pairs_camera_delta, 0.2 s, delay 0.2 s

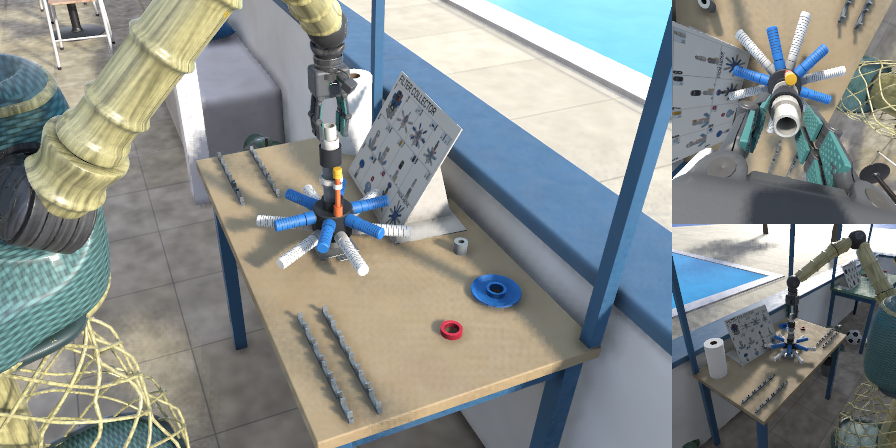R -14 -218 1450, 2 82 57, -93 23 -30, 45. Base. Camera 1775, -2 -82 -57

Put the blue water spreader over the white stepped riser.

position x=+13 y=-27 z=-26 grip=+7 | base forward=+0 left=+0 turn_left=+0.0
